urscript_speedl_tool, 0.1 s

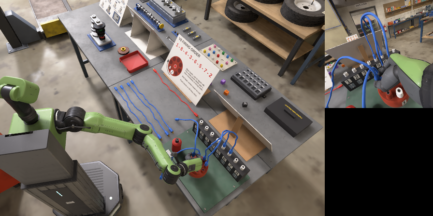R 165 1126 513, 8 64 76, 99 0 -11, 4, tips 16 34 124, 16 60 125, 6 46 62, -10 44 56. Base. Camera 2113, 0 81 58, 100 0 0

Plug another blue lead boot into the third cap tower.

speedl(in_tool([0.000, 0.000, 0.000, 0.00, 0.00, 0.00]), a=5)
rq_move(255)
set_thumb([0.000, 0.000, 0.000])
set_index([0.000, 0.000, 0.000])
set_middle([0.000, 0.000, 0.000])
set_ring([0.000, 0.000, 0.000])
set_base([0.000, 0.000, 0.00])
